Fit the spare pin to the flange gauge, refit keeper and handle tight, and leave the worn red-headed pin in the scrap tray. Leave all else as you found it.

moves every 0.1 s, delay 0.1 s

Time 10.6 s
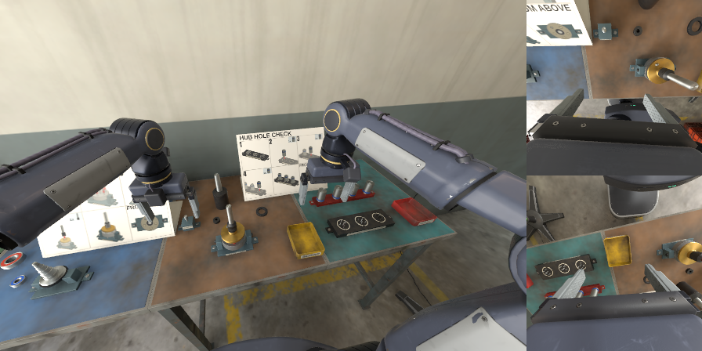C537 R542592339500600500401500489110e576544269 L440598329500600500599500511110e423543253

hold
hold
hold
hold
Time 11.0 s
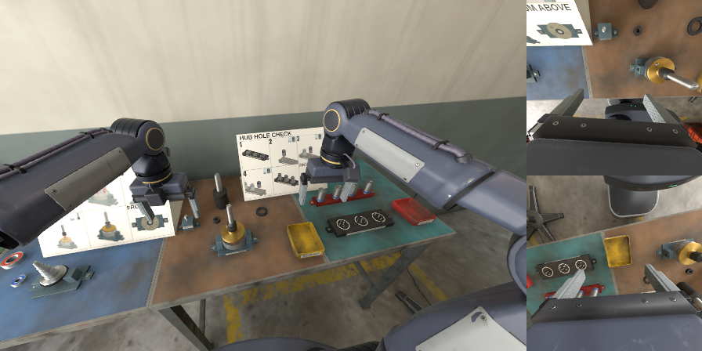C537 R542592340500600500401500489110e576544270 L440598330500600500599500511110e423543254

R485500499500517500484 L491500493500501500476
R470501500500533500468 L481500488500502500460
R456501501500539500500 L472500483500503500460
R450502501500540500460 L469501481500503500460
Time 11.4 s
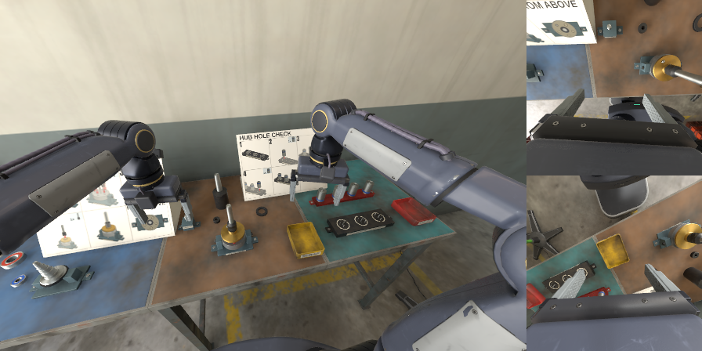C537 R534592340500600500402500520110e574544273 L435599327500600500600500509100e422543251

R447502500500540500460 L471501482500502500460
R446502500501541501460 L475500484500502500465
R447502501501540501472 L480500487500503500500
R446502501500540501472 L485500490
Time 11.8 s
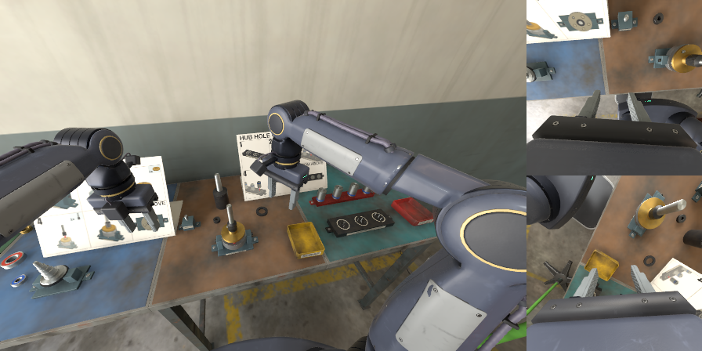C537 R511593340500600500431500572053e566544283 L423599319500600500600500505044e420543242

R448502501500540500500 L492500494500501500500
R448502501500541500500
R454502500501540501500
R459502500501540501500
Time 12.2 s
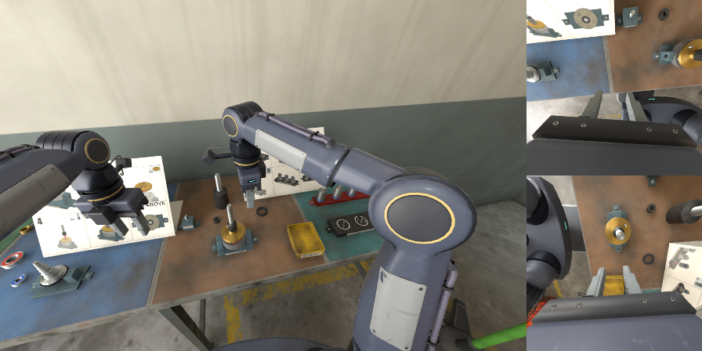C537 R488594341501600500483501599032e550546291 L420599318500600500600500504044e420544239

R469501500500539501500
R478500500500537500500
R489500499500523500500
hold
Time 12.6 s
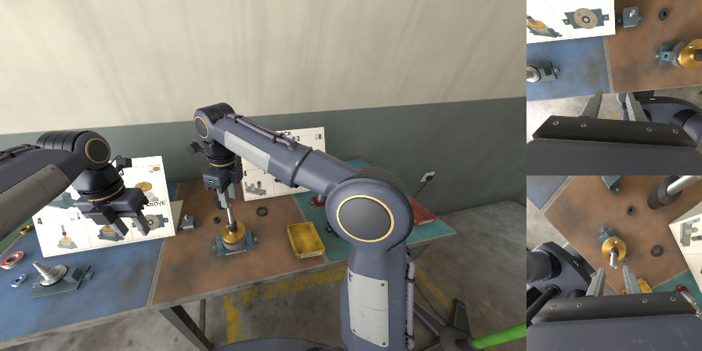C537 R476595341500600500533500594032e537548294 L420599318500600500600500504044e421544239

R501499500501501501500
hold
R501499499500500500500
hold
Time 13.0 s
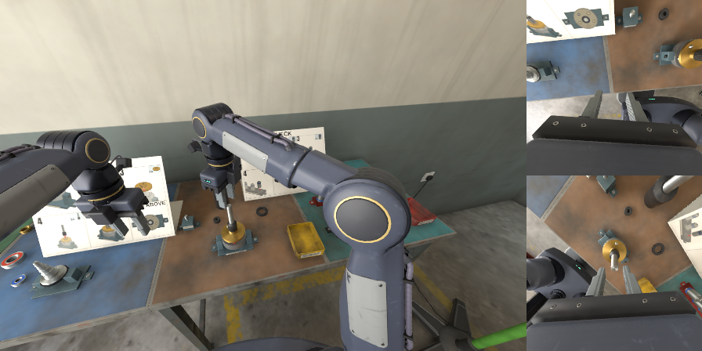C537 R475595341500600500540500592032e536548293 L420599318500600500600500504044e420544239

hold
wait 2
R503499498 L502498499
hold
hold
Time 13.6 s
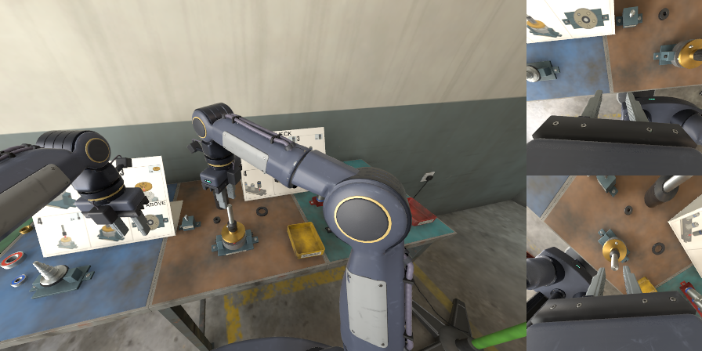C537 R475595341500600500540500592032e536548293 L421599318500600500600500504044e421544239

hold
R501510499500500500495
R501521499500500500494
R501527500
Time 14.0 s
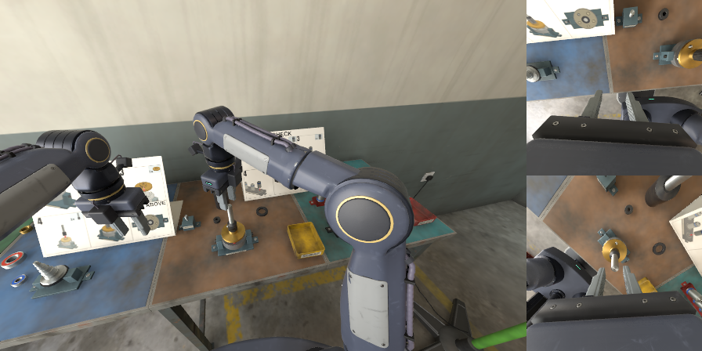C537 R475597341500600500540500592032e537548293 L421599318500600500600500504044e421544239

R501527500
R501526499
R501524499e504502504 L501499498
R501521499
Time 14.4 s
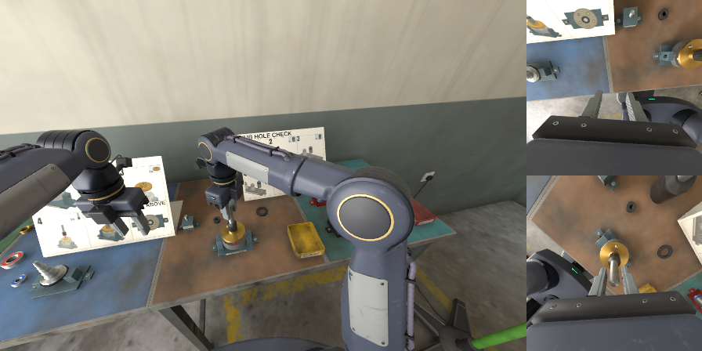C537 R475610341500600500540500592026e538548294 L421599318500600500600500504044e420544239

R502515499
R501507499
hold
hold
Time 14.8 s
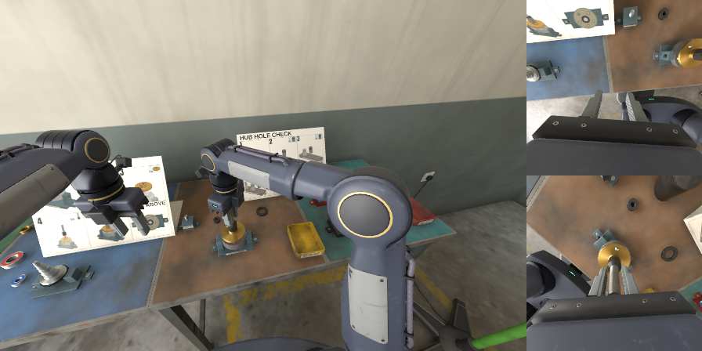C537 R476615341500600500540500592026e538548295 L421599317500600500600500504044e420544239

R501499499500500500474
hold
hold
hold
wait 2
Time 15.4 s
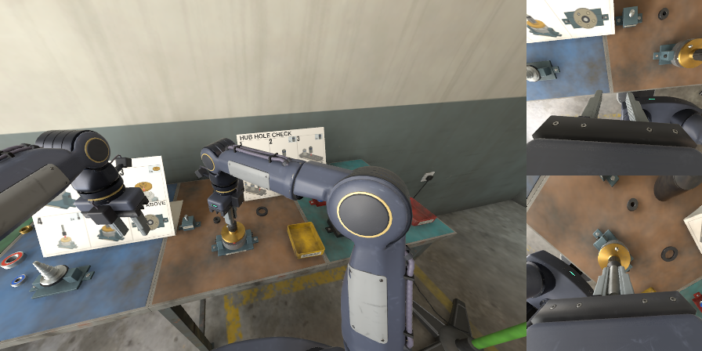C537 R476615341500600500540500592016e538548295 L421599317500600500600500504044e420544239

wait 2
R501499499500475500500
R501499499500450500500
R501499499500440500500
R501499499500440500500
